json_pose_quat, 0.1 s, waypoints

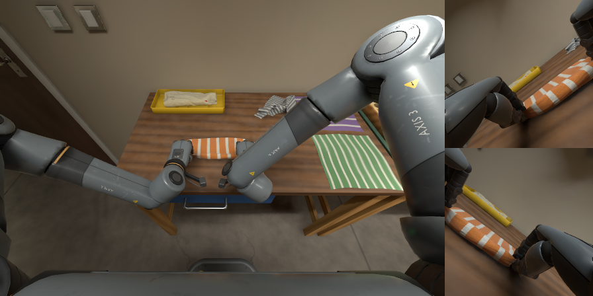R 513 -67 883, 50 1 -86, 86 1 50, 0, tips 15 36 124, 24 50 125, 6 51 125, -13 48 121. L 516 128 884, 51 0 -86, -86 0 -51, 0, tips 15 -38 124, 24 -50 125, 6 -49 125, -13 -47 121. Base. Head 0 52. Camera 125 0 1417, 62 0 -79, 0 -100 0
{"right": {"position": [0.513, -0.067, 0.883], "rotation": [0.183, 0.677, 0.688, 0.185], "gripper": 0.000, "thumb": [0.015, 0.036, 0.124], "index": [0.024, 0.050, 0.125], "middle": [0.006, 0.051, 0.125], "ring": [-0.013, 0.048, 0.121]}, "left": {"position": [0.516, 0.128, 0.884], "rotation": [0.186, -0.681, 0.683, -0.187], "gripper": 0.000, "thumb": [0.015, -0.038, 0.124], "index": [0.024, -0.050, 0.125], "middle": [0.006, -0.049, 0.125], "ring": [-0.013, -0.047, 0.121]}, "base": [0.000, 0.000, 0.000], "head": [0.002, 0.907]}

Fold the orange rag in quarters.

{"right": {"position": [0.511, -0.067, 0.883], "rotation": [0.182, 0.678, 0.688, 0.183], "thumb": [0.018, 0.045, 0.119], "index": [0.024, 0.051, 0.123], "middle": [0.006, 0.056, 0.124], "ring": [-0.014, 0.059, 0.122]}, "left": {"position": [0.515, 0.129, 0.884], "rotation": [0.184, -0.682, 0.683, -0.185], "thumb": [0.018, -0.047, 0.119], "index": [0.024, -0.051, 0.123], "middle": [0.006, -0.054, 0.124], "ring": [-0.014, -0.057, 0.122]}, "head": [0.004, 0.906]}
